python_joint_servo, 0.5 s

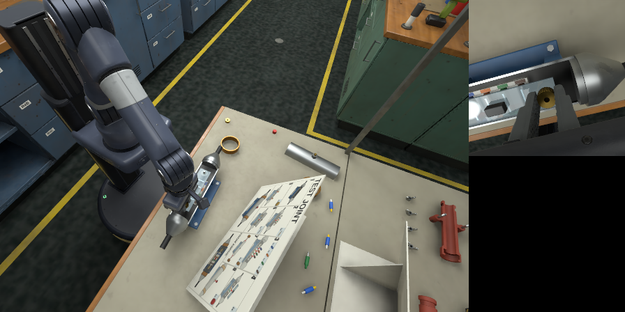R joints 17 29 95 0 56 154, 457 -121 105, 0 0 -100, 15 -99 0, 21. Torso joints 455. Base. Camera 680 -304 785, -23 51 -83, 86 51 8
arm.servo_j([0.297, 0.514, 1.649, -0.002, 0.980, 2.692])
arm.gripper.move(0.021)
torso.move(0.455)
base.move(0.000, 0.000, 0.000)

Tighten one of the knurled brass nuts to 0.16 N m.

arm.servo_j([0.299, 0.510, 1.653, 0.002, 0.977, 2.689])
arm.gripper.move(0.036)
